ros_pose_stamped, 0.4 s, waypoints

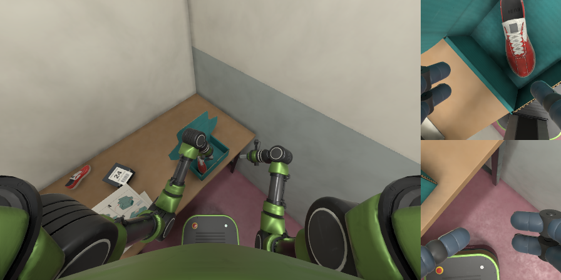R 469 -229 144, 42 -2 -91, 1 -100 2, 35, tips 0 -27 129, 12 25 131, -12 25 131. L 450 65 170, 12 29 -95, -7 -95 -30, 77, tips 0 48 145, 12 -47 147, -12 -46 147. Base. Head 0 57. Camera 103 -1 892, 54 0 -84, 0 -100 0
right_pose: {position: {x: 0.4694, y: -0.2287, z: 0.1442}, orientation: {x: 0.976, y: 0.005, z: 0.216, w: 0.009}}
right_gripper: {position: 0.0350}
right_thumb: {thumb_x: 0.0000, thumb_y: -0.0268, thumb_z: 0.1293}
right_index: {index_x: 0.0115, index_y: 0.0251, index_z: 0.1308}
right_middle: {middle_x: -0.0115, middle_y: 0.0255, middle_z: 0.1311}
left_pose: {position: {x: 0.4502, y: 0.0652, z: 0.1698}, orientation: {x: -0.986, y: 0.042, z: -0.055, w: 0.152}}
left_gripper: {position: 0.0775}
left_thumb: {thumb_x: 0.0000, thumb_y: 0.0481, thumb_z: 0.1450}
left_index: {index_x: 0.0115, index_y: -0.0465, index_z: 0.1466}
left_middle: {middle_x: -0.0115, middle_y: -0.0464, middle_z: 0.1465}
base: {forward: 0.0000, left: 0.0000, turn_left: 0.000}
head: {pan: 0.000, tilt: 0.996}

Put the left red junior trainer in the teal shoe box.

right_pose: {position: {x: 0.4696, y: -0.2284, z: 0.1441}, orientation: {x: 0.976, y: 0.005, z: 0.215, w: 0.009}}
right_gripper: {position: 0.0358}
right_thumb: {thumb_x: 0.0000, thumb_y: -0.0274, thumb_z: 0.1292}
right_index: {index_x: 0.0115, index_y: 0.0246, index_z: 0.1307}
right_middle: {middle_x: -0.0115, middle_y: 0.0250, middle_z: 0.1310}
left_pose: {position: {x: 0.3893, y: 0.2457, z: 0.1993}, orientation: {x: -0.943, y: 0.084, z: -0.158, w: 0.281}}
left_gripper: {position: 0.0786}
left_thumb: {thumb_x: 0.0000, thumb_y: 0.0486, thumb_z: 0.1450}
left_index: {index_x: 0.0115, index_y: -0.0469, index_z: 0.1465}
left_middle: {middle_x: -0.0115, middle_y: -0.0469, middle_z: 0.1465}
